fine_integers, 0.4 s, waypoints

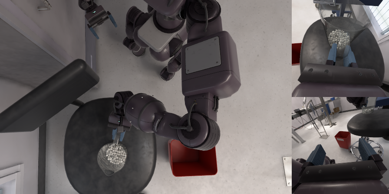R 398 -120 829, 25 96 -7, 96 -26 -6, 94. L 724 267 832, 76 43 -48, 49 -87 -1, 22. Camera 612 331 1695, -11 -10 -99, -66 75 0
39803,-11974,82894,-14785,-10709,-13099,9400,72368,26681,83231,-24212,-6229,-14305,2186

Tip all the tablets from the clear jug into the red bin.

39766,-11965,82867,-14790,-10705,-13089,9400,72388,26729,84720,-24104,-6214,-14448,0
